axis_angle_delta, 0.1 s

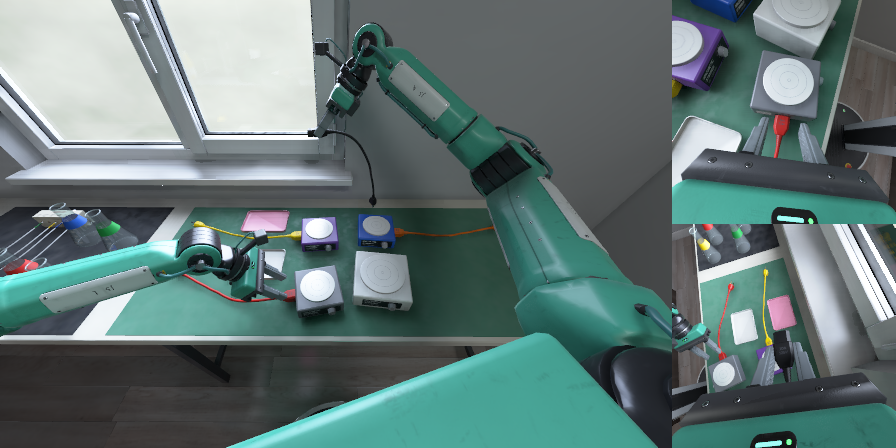R 722 -150 346, 21 53 -82, 93 -38 -1, 27. L 455 28 79, -5 -58 -81, -100 9 -1, 44. Base. Camera 135 -22 581, 69 -20 -70, -28 -96 0

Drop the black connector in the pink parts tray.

right position: 1.5 1.5 -4.8; rotation: -0.22 -0.97 -0.13 0.5; gripper: 0.0
left position: 0.0 0.0 0.0
base: 0.0 0.0 0.0
